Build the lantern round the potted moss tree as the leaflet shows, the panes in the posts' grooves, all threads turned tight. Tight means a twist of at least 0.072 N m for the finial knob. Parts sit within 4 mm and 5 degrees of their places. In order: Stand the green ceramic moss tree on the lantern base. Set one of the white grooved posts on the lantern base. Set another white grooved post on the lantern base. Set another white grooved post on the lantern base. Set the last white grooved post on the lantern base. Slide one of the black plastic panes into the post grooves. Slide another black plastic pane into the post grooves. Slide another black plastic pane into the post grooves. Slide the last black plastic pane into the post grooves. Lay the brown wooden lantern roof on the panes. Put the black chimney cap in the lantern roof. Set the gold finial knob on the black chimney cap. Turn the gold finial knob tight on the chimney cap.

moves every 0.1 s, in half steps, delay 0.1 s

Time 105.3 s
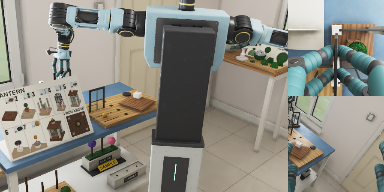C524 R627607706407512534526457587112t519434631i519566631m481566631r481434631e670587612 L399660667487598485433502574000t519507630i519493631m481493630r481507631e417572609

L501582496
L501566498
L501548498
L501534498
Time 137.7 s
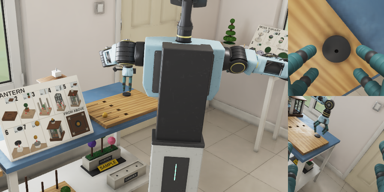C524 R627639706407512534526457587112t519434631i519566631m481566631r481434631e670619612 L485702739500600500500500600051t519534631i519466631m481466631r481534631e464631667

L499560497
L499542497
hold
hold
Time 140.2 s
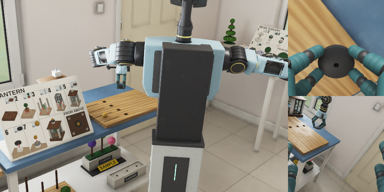C524 R627639706407512534526457587112t519434631i519566631m481566631r481434631e670619612 L472692731500600501498499600030t519523630i519477631m481474631r481526630e444627657

L399414433498496499500
L397416432498496499500
L397420432
L395422432498496499500
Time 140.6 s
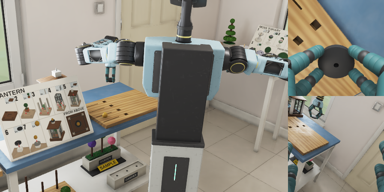C524 R627639706407512534526457587112t519434631i519566631m481566631r481434631e670619612 L456678721500600501495499600030t519523630i519477631m481474631r481526630e431621646

L395424432
L395424432497496501500
L393426431497496501500
L394428429498496499500
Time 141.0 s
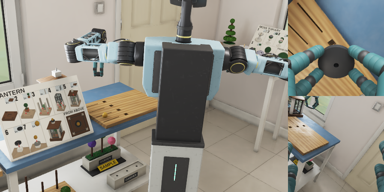C524 R627639706407512534526457587112t519434631i519566631m481566631r481434631e670619612 L440666710500600501494499600030t519523630i519477631m481474631r481526630e423614633

L392430429498496499500
L392430429498496499500
L392434429
L390436428498496499500
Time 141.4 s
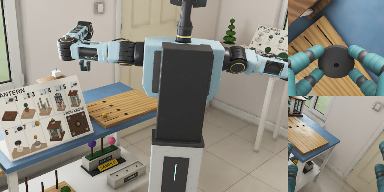C524 R627639706407512534526457587112t519434631i519566631m481566631r481434631e670619612 L422655699500600501491499600030t519523630i519477631m481474631r481526630e418608621

L390440428
L388444427499496502500
L390458428499496502500
L397474432499496502500
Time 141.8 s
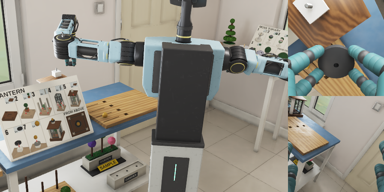C524 R627639706407512534526457587112t519434631i519566631m481566631r481434631e670619612 L405646688500600500489500599030t519523630i519477631m481474631r481526630e417603612

L421500448
L451522465
L476524483
L493516491
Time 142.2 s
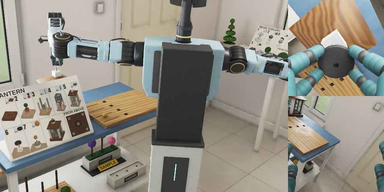C524 R627639706407512534526457587112t519434631i519566631m481566631r481434631e670619612 L392646680500600500488500599030t519523630i519477631m481474631r481526630e417601608

hold
hold
hold
hold
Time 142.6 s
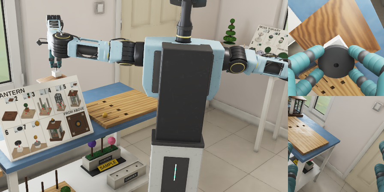C524 R627639706407512534526457587112t519434631i519566631m481566631r481434631e670619612 L392647680500600500488500599030t519523630i519477631m481474631r481526630e417601608

hold
hold
L503500499
hold
hold
L503498499
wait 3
L499500497
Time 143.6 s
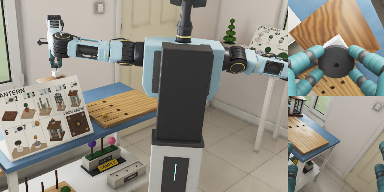C524 R627639706407512534526457587112t519434631i519566631m481566631r481434631e670619612 L392647680500600500488500599030t519523630i519477631m481474631r481526630e417601608

L496500499
L496504499
L496508499
L499512497
L501512498
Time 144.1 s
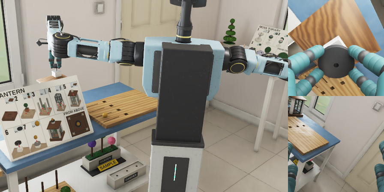C524 R627639706407512534526457587112t519434631i519566631m481566631r481434631e670619612 L391649680500600500488500599030t519523630i519477631m481474631r481526630e417601608

L501514498
L501514498
L501514498
L501514498
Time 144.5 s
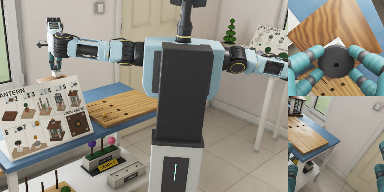C524 R627639706407512534526457587112t519434631i519566631m481566631r481434631e670619612 L391651680500600500488500599030t519523630i519477631m481474631r481526630e417601608

L501514496
L501514496
L501514496
L501510498
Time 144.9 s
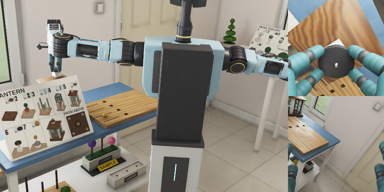C524 R627639706407512534526457587112t519434631i519566631m481566631r481434631e670619612 L392653680500600500488500599030t519523630i519477631m481474631r481526630e417601607

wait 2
Lt500489497i500516495m500517495r500483495
Lt500495499i500507498m500508498r500492498
Lt500501500i500499500m500499500r500501500
Lt500503500i500497500m500497500r500503500
Lt500505500i500496500m500496500r500505500
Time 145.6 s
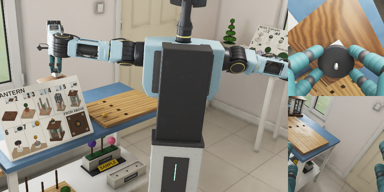C524 R627639706407512534526457587112t519434631i519566631m481566631r481434631e670619612 L392654680500600500488500599034t519525630i519475631m481472631r481528630e417601608

Lt500507500i500493500m500495500r500506500
Lm500495500
Lm500498500r500501500
hold
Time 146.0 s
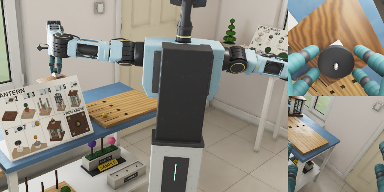C524 R627639706407512534526457587112t519434631i519566631m481566631r481434631e670619612 L392654680500600500488500599047t519532630i519468631m481468631r481532630e417601608

hold
L501472498500498500500t499492501i500508501m500508501r500492501
L499446504500496500500t499489501i500512501m500512501r500489501
L490422528502488501500t500489500i500512500m500512500r500489500
L485418558505478504500t500498500i500502500m500502500r500498500
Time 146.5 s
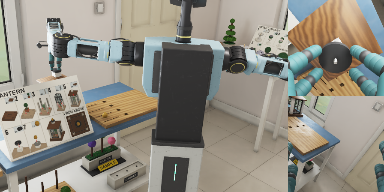C524 R627639706407512534526457587112t519434631i519566631m481566631r481434631e670619612 L391648681500600500486500599029t518522631i519477631m481477632r481524631e417602609

L495448590512466509500t500495499i500508498m500508498r500492498
L514490601517458513500t500496500i500504500m500504500r500495500
L551530576520454516500
L584556537520456514500t500498500i500503500m500503500r500498500
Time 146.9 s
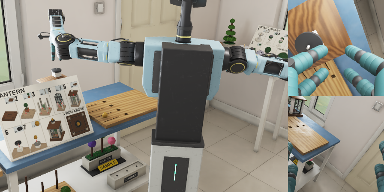C524 R627639706407513534526457587112t519434631i519566631m481566631r481434631e670619612 L392643696494600507466492594019t519518631i519482631m481482631r481518631e418606621

L612566492517460511500t500493498i500511497m500511497r500490497
L625570461514466503500t500499500i500501500m500501500r500499500e490472424
L628568442508470496500i500498501
L624568435503474492500t500503501m500495501
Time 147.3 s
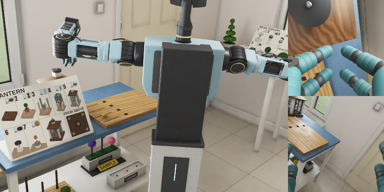C524 R627639706407512534526457587112t519434631i519566631m481566631r481434631e670619612 L410653693486598513449482584013t519515630i519486630m481486630r481515630e417602610

L622566429500476489500i500497501
L619566424496478488500
L618564422494480487500
L617564419492480486500
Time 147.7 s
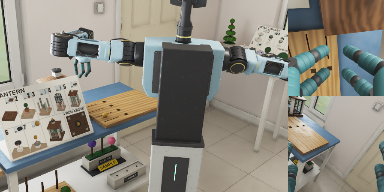C524 R627639706407512534526457587112t519434631i519566631m481566631r481434631e670620612 L429664682489599511438485577017t519517631i519483631m481483631r481516631e417599602

L612566420492480486500
L611570419490480486500
L606576420490478488500
L600584424490476488500
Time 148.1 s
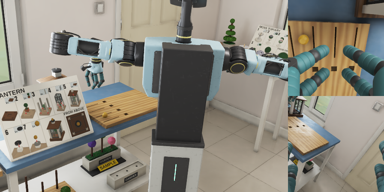C524 R627639706407512534526457587112t519434631i519566631m481566631r481434631e670620612 L447675670494600506429492570017t519517631i519483631m481483631r481516631e418598601

L580598438491474488500
L557608455493474491500
L534602472495478492500
L516584485496484494500
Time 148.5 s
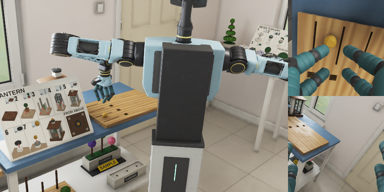C524 R627639706407512534526457587112t519434631i519566631m481566631r481434631e670620612 L458691662499600501419498559017t519517631i519483631m481483631r481516631e417602607

L505552493499490497500
L501526496
hold
hold
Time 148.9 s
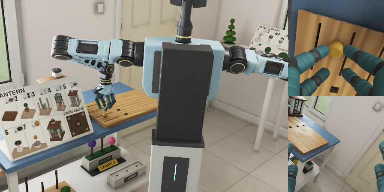C524 R627639706407512534526457587112t519434631i519566631m481566631r481434631e670619612 L458698661500600500417500555017t519517631i519483631m481483631r481516631e417605609

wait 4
L498498499
hold
hold
hold
L499522497
L499544497
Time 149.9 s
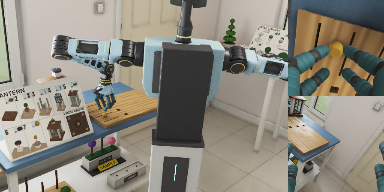C524 R627639706407512534526457587112t519434631i519566631m481566631r481434631e670619612 L458698661500600500417500555017t519517631i519483631m481483631r481516631e417605610

L499560497
L501558498t500496500i500506500m500504500r500496500
L499542497
L499522497500500500500t500495500m500504500r500496500
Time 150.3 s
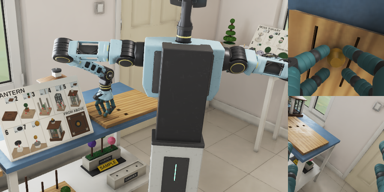C524 R627639706407512534526457587112t519434631i519566631m481566631r481434631e670619612 L458708661500600500417500555011t519514631i519487631m481485631r481514631e417609613

Lt500495500i500506499m500504500r500496500
Lt500495500i500506500m500504500r500496500
Lt500495500m500504500r500496500
Lt500495500i500505500m500505500r500496500
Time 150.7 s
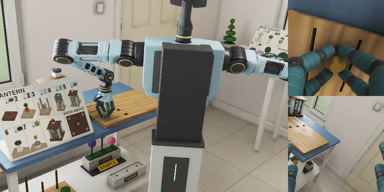C524 R627639706407512534526457587112t519434631i519566631m481566631r481434631e670619612 L458709661500600500417500555001t519509631i519492631m481489631r481511631e417610614

Lt500495500m500505500r500495500
Lm500505500r500495500
Lt500498499m500502499r500498499
Lt500494497i500510496m500508496r500492496
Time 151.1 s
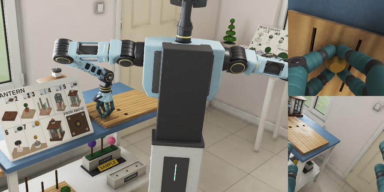C524 R627639706407512534526457587112t519434631i519566631m481566631r481434631e670619612 L458709661500600500417500555000t519507632i519492632m481491632r481509632e417610614

Lt500491496i500515493m500513494r500487494
L501496498501498498500t500489495i500517492m500515493r500485493
L500474500500492500500r500487494
L500444500500480500500
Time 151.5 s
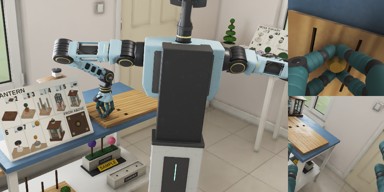C524 R627639706407512534526457587112t519434631i519566631m481566631r481434631e670619612 L458708661500600500416500554000t519505631i519494632m481494630r481506630e417609613

L498408499500462500500
L495384502500444500500
L475376516500436500500e500454449
L454382532500436500500e502472454
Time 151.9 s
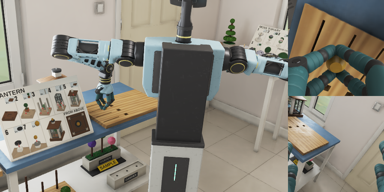C524 R627639706407512534526457587112t519434631i519566631m481566631r481434631e670619612 L457692662500600500405500532000t519505631i519494632m481494630r481506630e417602607

L428396550500442500500e502484467
L413410564500446500500e502494490
L401422572499450497500e500500506
L394428574501454498500e499508519
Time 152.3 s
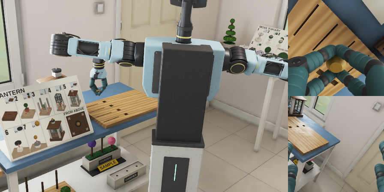C524 R627639706407512534526457587112t519434631i519566631m481566631r481434631e670620612 L445676671500600500400500501000t519505631i519494632m481494630r481506630e417600603

L392434573500454500500
L390436573500456500500
L388438572499454502500
L387438570502452501500
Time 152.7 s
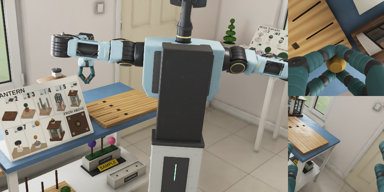C524 R627639706407512534526457587112t519434631i519566631m481566631r481434631e670620612 L427666683501600499403501476000t519505631i519494632m481494630r481506630e417602608

L384438566501450503500
L383436564501446503500
L383432557501440503500
L385430547501436503500
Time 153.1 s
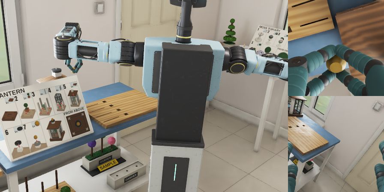C524 R627639706407512534526457587112t519434631i519566631m481566631r481434631e670619612 L408655694501600499414501449000t519505631i519494632m481494630r481506630e418607619

L392428529501428503500
L404428507499422502500
L426432475499418504500
L452440444499418504500
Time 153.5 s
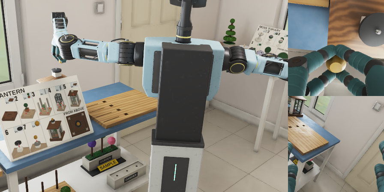C524 R627639706407513534526457587112t519434631i519566631m481566631r481434631e670619612 L392644697502600500441501419000t519505631i519494632m481494630r481506630e421608629

L481458412499422504500
L506480396499430502500
L515508412499446502500
L516530440500464500500
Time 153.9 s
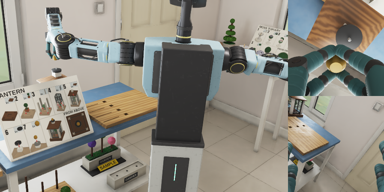C524 R627639706407512534526457587112t519434631i519566631m481566631r481434631e670619612 L390640683500600500478500403000t519505631i519494632m481494630r481506630e417604614

L510532472
L506522489499492497500
hold
hold
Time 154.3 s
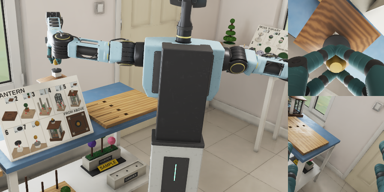C524 R627639706407512534526457587112t519434631i519566631m481566631r481434631e670620612 L392644680501600500486500401000t519505631i519494632m481494630r481506630e417602609

hold
hold
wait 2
L503500499
L504500499
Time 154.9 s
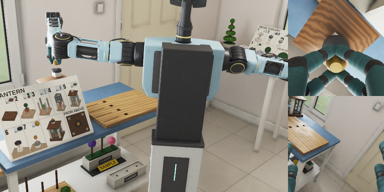C524 R627639706407512534526457587112t519434631i519566631m481566631r481434631e670620612 L392644680501600500486500401000t519505631i519494632m481494630r481506630e417602609

L504504499
L503510499
L501514498
L501514496
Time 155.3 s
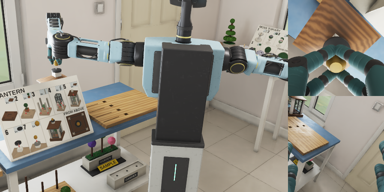C524 R627639706407512534526457587112t519434631i519566631m481566631r481434631e670620612 L392645680501600499486500401000t519505631i519494632m481494630r481506630e417602609

L501514496
L501512498
L501514498
L501514498
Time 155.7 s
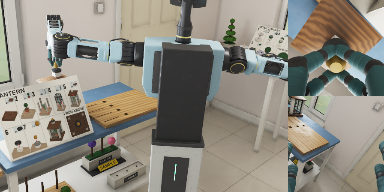C524 R627639706407512534526457587112t519434631i519566631m481566631r481434631e670620612 L392648680501600500486500401000t519505631i519494632m481494630r481506630e417602609

hold
hold
hold
L501500498500508500500
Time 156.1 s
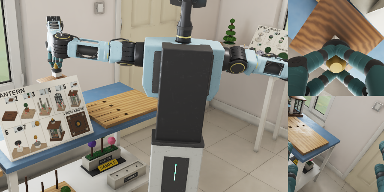C524 R627639706407512534526457587112t519434631i519566631m481566631r481434631e670620612 L392649680501600500486500401000t519505631i519494632m481494630r481506630e417602608

L501502498500544500500
L501504498502588501500
L501504498502622501500
L501504498502638501500
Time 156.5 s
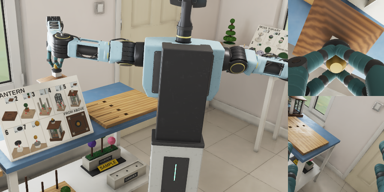C524 R627639706407512534526457587112t519434631i519566631m481566631r481434631e670620612 L392649680501600500451500413000t519505631i519494632m481494630r481506630e417601608

L499504497500644500500
L498504499500646500500
L498504499500646500500
L501504498500646500500
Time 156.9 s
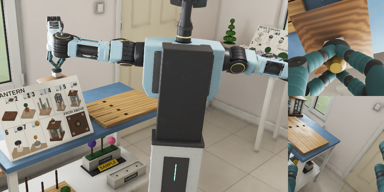C524 R627639706407512534526457587112t519434631i519566631m481566631r481434631e670620612 L392649680501600500403501474000t519505631i519494632m481494630r481506630e417601608

L501504498500646500500t499491496
L501504498500646500500
L499506497501648498500
L499506497503648499500
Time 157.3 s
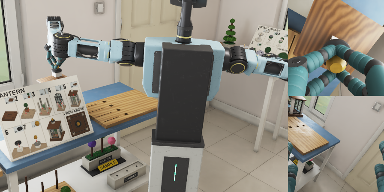C524 R627639706407512534526457587112t519434631i519566631m481566631r481434631e670620612 L392649680500600499414501552000t519505631i519494632m481494630r481506630e417601608

L498504499503646499500
L500504500502646501500
L500504500500646500500
L501504498500646500500
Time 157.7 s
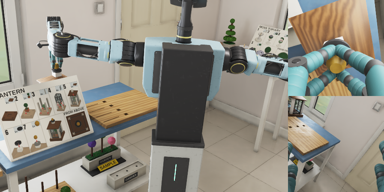C524 R627639706407512534526457587112t519434631i519566631m481566631r481434631e670620612 L392649680500600500478500598000t519505631i519494632m481494630r481506630e417601608

L501504498501646498500
L499504497501646498500
L499504497501646498500
L499504497501646498500
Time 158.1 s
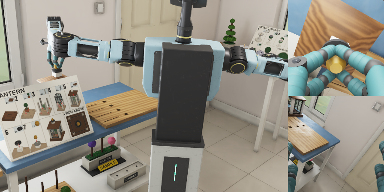C524 R627639706407512534526457587112t519434631i519566631m481566631r481434631e670620612 L392649680500600499555500583000t519505631i519494632m481494630r481506630e417601608

L501502498503646499500
L500502500503646499500
L500502500501646498500
L499502497500646500500
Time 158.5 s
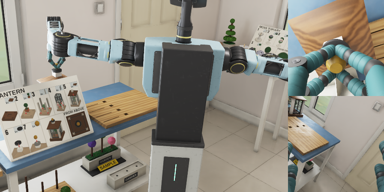C524 R627639706407512534526457587112t519434631i519566631m481566631r481434631e670620612 L392649680501600500598499518000t519505631i519494632m481494630r481506630e417600608

L501502498500648500500
L501502498500648500500
L501502498501646498500
L499500497501638498500
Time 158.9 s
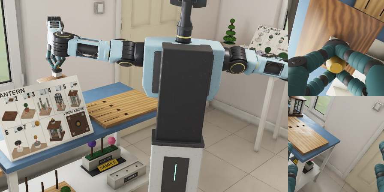C524 R627639706407512534526457587112t519434631i519566631m481566631r481434631e670620612 L392649680500600500580500441000t519505631i519494632m481494630r481506630e417600608

L499500497501602498500
hold
hold
hold
